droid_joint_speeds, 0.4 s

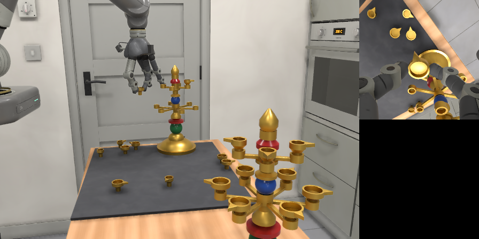R joints -1 18 22 108 -26 65 -45, 524 165 251, -1 0 -100, 59 81 -1, 29, tips 0 -28 176, 30 94 176, 0 24 178, -30 105 172. Torso joints 841. Base. Camera 616 -1077 438, 4 97 -25, 100 -5 -2

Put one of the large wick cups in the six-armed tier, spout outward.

[-0.03, 0.37, -0.06, -0.35, -0.14, 0.00, -0.10, 0.91, 0.000, 0.000, 0.000, 0.000, 0.000, 0.000, 0.000, 0.000, 0.000, 0.000, 0.000, 0.000, 0.000, 0.000, 0.000, 0.000]
